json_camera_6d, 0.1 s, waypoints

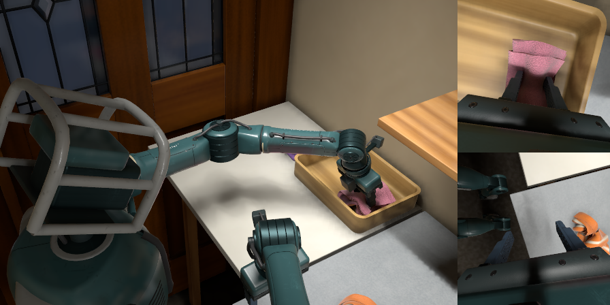R 83 256 933, 5 60 80, 87 -42 26, 80. L 348 111 1291, 33 61 72, 49 54 -68, 41. Base. Camera 1731, 0 -79 -61
{"right": {"position": [0.083, 0.256, 0.933], "rotation": [-0.486, -0.687, 0.540, 0.873, -0.416, 0.255], "gripper": 0.080}, "left": {"position": [0.348, 0.111, 1.291], "rotation": [0.805, -0.582, 0.117, 0.490, 0.541, -0.684], "gripper": 0.041}, "base": [0.000, 0.000, 0.000]}

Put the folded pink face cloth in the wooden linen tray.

{"right": {"position": [0.084, 0.256, 0.933], "rotation": [-0.486, -0.687, 0.540, 0.872, -0.416, 0.256], "gripper": 0.080}, "left": {"position": [0.348, 0.114, 1.294], "rotation": [0.806, -0.580, 0.121, 0.492, 0.541, -0.682], "gripper": 0.058}, "base": [0.000, -0.001, 0.000]}
